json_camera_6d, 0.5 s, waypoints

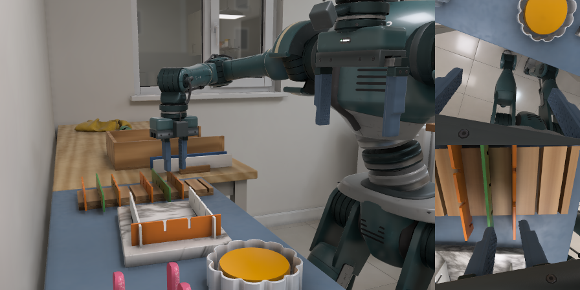R -106 50 1003, 0 98 19, 84 -10 53, 30. L 186 -32 550, 0 98 19, -47 -16 87, 110. Base. Camera 324, 0 -98 -19
{"right": {"position": [-0.106, 0.050, 1.003], "rotation": [-0.541, -0.155, 0.827, 0.841, -0.101, 0.531], "gripper": 0.030}, "left": {"position": [0.186, -0.032, 0.550], "rotation": [-0.881, 0.090, -0.464, -0.473, -0.164, 0.866], "gripper": 0.110}, "base": [0.000, 0.000, 0.000]}

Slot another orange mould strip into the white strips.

{"right": {"position": [-0.111, 0.053, 1.051], "rotation": [-0.361, -0.169, 0.917, 0.933, -0.068, 0.355], "gripper": 0.030}, "left": {"position": [0.186, -0.032, 0.550], "rotation": [-0.881, 0.089, -0.464, -0.473, -0.163, 0.866], "gripper": 0.110}, "base": [0.000, 0.000, 0.000]}
